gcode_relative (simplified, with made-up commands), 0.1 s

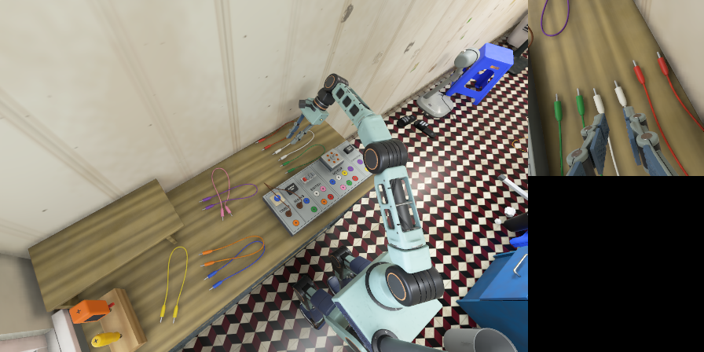R 684 -119 94, 9 51 -86, 99 -10 4, 23. Base. Camera 248 396 952, 36 -30 -88, -58 -81 4

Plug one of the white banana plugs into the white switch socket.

G91 G1 X3.1 Y-0.2 Z-9.0 A0.9 B0.8 C-0.5 S23.0
